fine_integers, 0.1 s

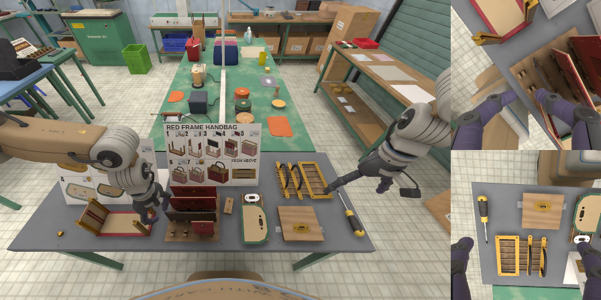R 332 -362 302, 0 0 -100, 0 100 0, 126, tips 0 -74 146, 0 74 147. L 317 214 174, 0 -1 -100, 87 -50 0, 22, tips 0 20 146, 0 -19 147. Base. Head 0 48. Camera 95 -1 735, 67 0 -74, 0 -100 0
33215,-36212,30199,-18,31394,-12,12610,0,-7442,14610,0,7367,14672,31743,21418,17443,27171,15660,-12,2206,0,1959,14566,0,-1907,14659,0,0,0,-9,8365

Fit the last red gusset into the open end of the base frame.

33219,-36249,30197,-20,31395,-4,12610,0,-7436,14613,0,7360,14675,31367,16933,17326,25714,17975,-11,2221,0,1911,14568,0,-1917,14653,-3,2,1,-2,8366
